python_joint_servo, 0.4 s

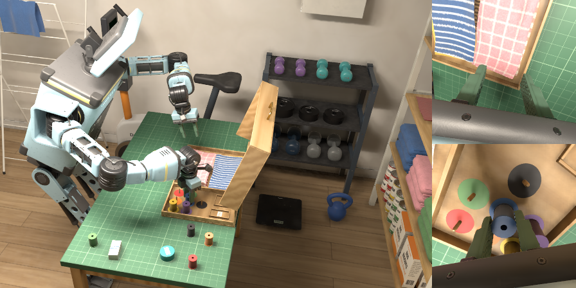R joints 104 38 -89 86 83 -83 3, 560 -225 44, 0 1 -100, 70 -71 -1, 31. L joints 117 26 -90 107 -102 88 -9, 501 72 155, 25 1 -97, -97 0 -25, 50. Torso joints 427. Base. Camera 849 -1573 1280, -11 81 -57, 98 17 4
right.servo_j([1.814, 0.666, -1.560, 1.494, 1.444, -1.448, 0.051])
right.gripper.move(0.031)
left.servo_j([2.036, 0.448, -1.572, 1.860, -1.785, 1.542, -0.153])
left.gripper.move(0.050)
torso.move(0.427)
base.move(0.000, 0.000, 0.000)

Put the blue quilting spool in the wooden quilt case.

right.servo_j([1.813, 0.666, -1.561, 1.494, 1.443, -1.446, 0.052])
right.gripper.move(0.046)
